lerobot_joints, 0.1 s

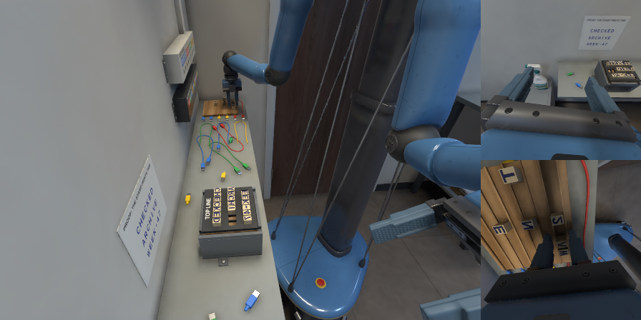R joints 78 7 89 0 -96 -148, 164 -607 36, 0 0 -100, -94 33 0, 30. L joints 67 2 119 67 -101 109, 402 455 292, 84 -33 -42, -43 -89 -16, 94. Torso joints 803. Base. Camera 620 515 552, -32 -74 -59, -91 42 -3
{"right_j1.pos": 77.8, "right_j2.pos": 6.9, "right_j3.pos": 89.3, "right_j4.pos": -0.3, "right_j5.pos": -96.2, "right_j6.pos": -148.4, "right_grip.pos": 32, "left_j1.pos": 66.9, "left_j2.pos": 1.8, "left_j3.pos": 119.0, "left_j4.pos": 67.4, "left_j5.pos": -101.0, "left_j6.pos": 108.9, "left_grip.pos": 100, "t1.pos": 803.4, "forward.pos": 0.0, "left.pos": 0.0, "turn_left.pos": 0.0}

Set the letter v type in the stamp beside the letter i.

{"right_j1.pos": 77.8, "right_j2.pos": 7.0, "right_j3.pos": 89.2, "right_j4.pos": -0.3, "right_j5.pos": -96.1, "right_j6.pos": -148.4, "right_grip.pos": 14, "left_j1.pos": 66.9, "left_j2.pos": 1.8, "left_j3.pos": 119.0, "left_j4.pos": 67.4, "left_j5.pos": -101.0, "left_j6.pos": 108.9, "left_grip.pos": 100, "t1.pos": 803.4, "forward.pos": 0.0, "left.pos": -0.1, "turn_left.pos": 0.0}
